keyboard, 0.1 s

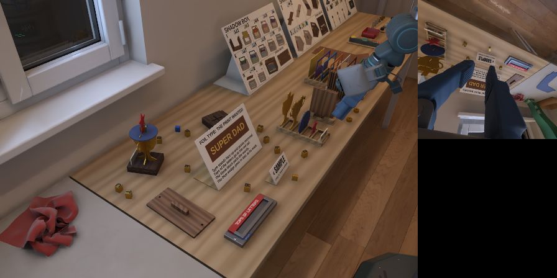R 348 537 826, -39 92 7, -46 -12 -88, 27. Base. Camera 785, -1 60 80, 100 1 0

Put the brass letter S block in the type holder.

> f8
